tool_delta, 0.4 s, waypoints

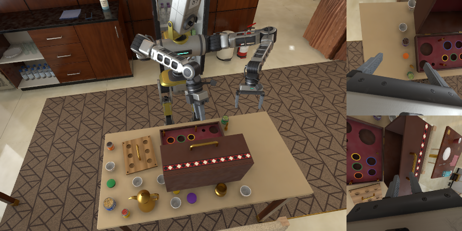R 89 690 561, 19 87 -46, 46 -49 -74, 27. L 369 820 732, -3 91 -42, -99 4 14, 110. Base. Camera 1105, -4 77 64, 100 5 0

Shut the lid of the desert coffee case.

R469519571475467539500 L479483520507507476500 B500500500
